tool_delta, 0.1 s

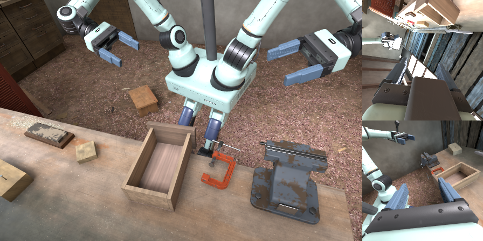R -196 290 603, 82 36 -45, -53 17 -83, 78. L 208 270 427, -97 20 -14, 18 18 -97, 79. Camera 589, -7 71 71, 100 9 0

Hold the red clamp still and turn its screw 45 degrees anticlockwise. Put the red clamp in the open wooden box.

R498512572499483496495 L542496508491502524496
